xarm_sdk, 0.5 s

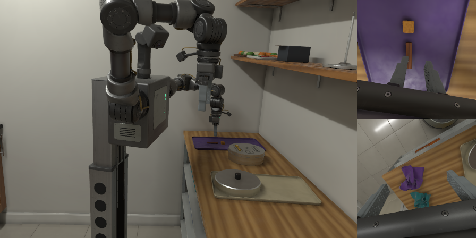R 377 -399 465, 0 0 -100, 0 100 0, 110. L 355 591 81, 4 0 -100, 5 -100 0, 31. Base. Camera 468 -1245 624, -19 95 -24, 98 21 5
right.set_servo_cartesian([376.7, -399.3, 464.9, 180.0, 0.0, 180.0])
right.set_gripper_position(850)
left.set_servo_cartesian([354.8, 590.7, 81.4, 179.8, -2.1, 2.9])
left.set_gripper_position(241)
base.move(0.0, 0.0, 0.0)

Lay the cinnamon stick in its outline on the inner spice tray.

right.set_servo_cartesian([376.9, -399.4, 464.9, 180.0, 0.0, 180.0])
left.set_servo_cartesian([343.7, 606.6, 46.2, 180.0, 0.0, 14.4])
base.move(-0.1, 0.0, 0.0)
